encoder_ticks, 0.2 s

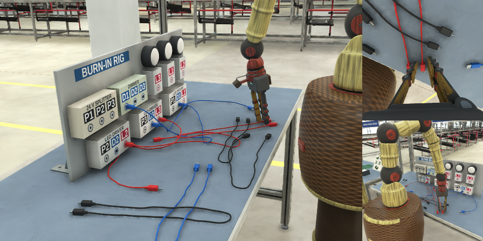R joints 43 4 63 97 -27 24 147, 261 -288 24, -20 -7 -98, 25 -97 1, 28. Torso joints 276. Camera 572 1162 558, 1 -94 -35, -100 1 -4
2541,2090,2761,3157,1743,2323,3726,28,276

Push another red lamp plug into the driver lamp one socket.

2541,2094,2760,3156,1748,2323,3719,0,276
